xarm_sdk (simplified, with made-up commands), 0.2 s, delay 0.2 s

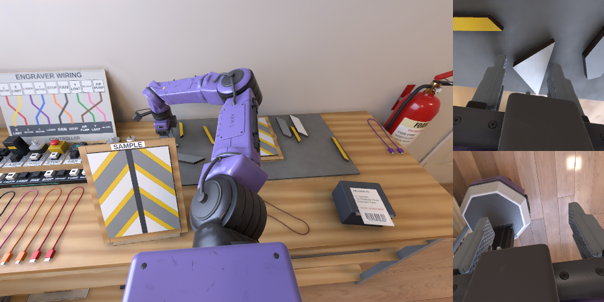R 377 -312 146, 0 0 -100, 0 -100 0, 94. L -135 719 30, 0 0 -100, -4 -100 0, 52. Base. Head 86 45. Camera 56 81 593, 5 71 -71, 100 -7 0
right.set_servo_cartesian([377.1, -312.1, 145.9, 180.0, 0.0, 0.0])
right.set_gripper_position(850)
left.set_servo_cartesian([-135.3, 719.2, 29.9, 179.8, 0.0, -2.2])
left.set_gripper_position(472)
base.move(0.0, 0.0, 0.0)
head.move(86.0, 45.0)

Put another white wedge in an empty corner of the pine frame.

right.set_servo_cartesian([377.0, -312.0, 146.0, 180.0, 0.0, 0.0])
left.set_servo_cartesian([-135.3, 718.5, 28.9, 179.9, 0.1, -2.1])
left.set_gripper_position(337)
